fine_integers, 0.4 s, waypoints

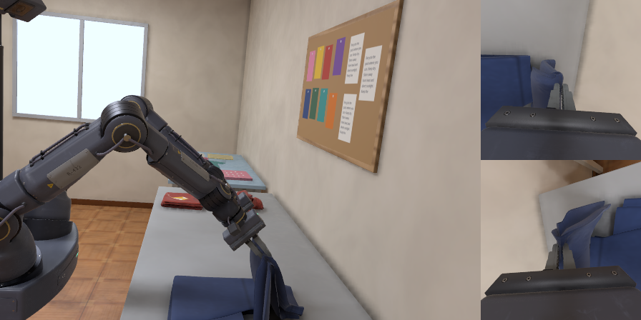R 707 -89 209, 69 -2 -72, -72 2 -69, 8. L 711 102 208, 69 -1 -72, 72 -2 69, 5. Base. Camera 436 -1116 642, 17 97 -16, 98 -15 10
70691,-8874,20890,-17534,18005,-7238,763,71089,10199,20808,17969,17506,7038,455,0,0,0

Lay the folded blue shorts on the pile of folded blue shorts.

57492,-8626,12053,-17088,17599,-7756,466,57925,10460,11969,17449,17048,7522,0,2,-3,0
